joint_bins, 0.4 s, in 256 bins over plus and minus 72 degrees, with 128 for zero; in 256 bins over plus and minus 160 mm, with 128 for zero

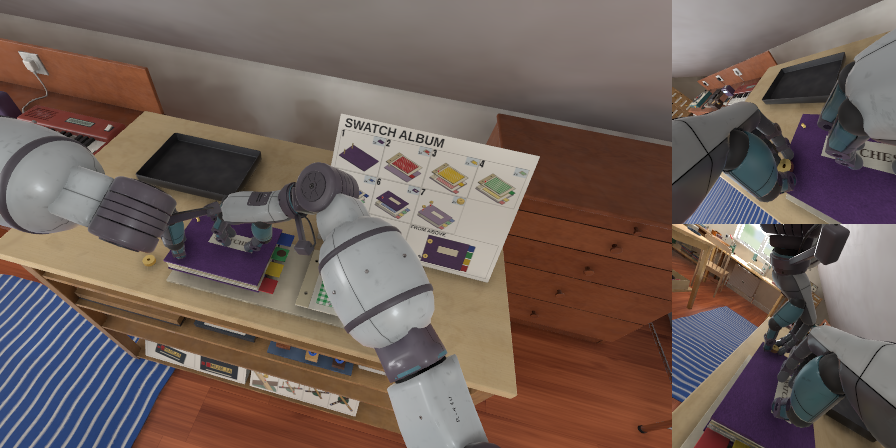R joints 87 36 -58 94 107 -68 -55, 694 3 99, -5 29 -96, -15 95 29, 26, tips 21 35 153, 30 81 155, 6 82 154. L joints 114 37 -96 122 55 -112 134, 636 117 93, 0 1 -100, -60 -80 0, 17, tips 23 -38 153, 34 -76 155, 8 -76 154. Torso joints 407. Base. Camera 369 -301 672, 61 19 -77, 37 -92 7

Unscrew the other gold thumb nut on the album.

128 128 128 128 128 128 128 65 128 128 128 128 128 128 128 128 128 136 148 118 140 109 182 58 54 128 132 128 128 124 128 128 125 128 128 128 128 128
